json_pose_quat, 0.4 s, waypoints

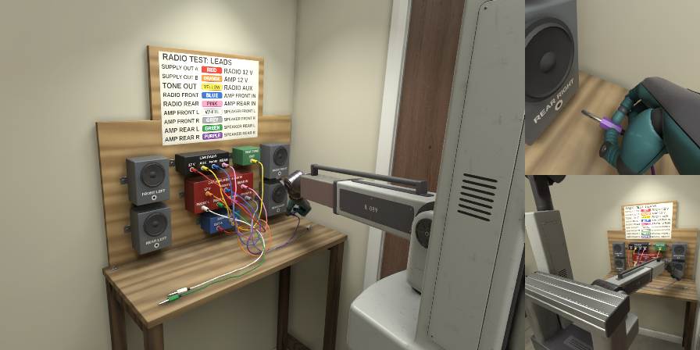R 821 -167 916, 40 16 -90, 21 -97 -8, 0, tips 17 37 104, 19 57 103, 7 32 70, -8 29 64, -17 31 56. Base. Camera -273 644 1419, 83 -50 -24, -51 -86 2
{"arm": {"position": [0.821, -0.167, 0.916], "rotation": [0.063, -0.971, -0.096, -0.210], "gripper": 0.000, "thumb": [0.017, 0.037, 0.104], "index": [0.019, 0.057, 0.103], "middle": [0.007, 0.032, 0.070], "ring": [-0.008, 0.029, 0.064], "little": [-0.017, 0.031, 0.056]}, "base": [0.000, 0.000, 0.000]}

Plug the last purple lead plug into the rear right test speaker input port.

{"arm": {"position": [0.842, -0.164, 0.904], "rotation": [0.077, -0.963, -0.150, -0.208], "gripper": 0.001, "thumb": [0.022, 0.061, 0.085], "index": [0.024, 0.038, 0.086], "middle": [0.007, 0.032, 0.069], "ring": [-0.008, 0.029, 0.062], "little": [-0.016, 0.031, 0.056]}}
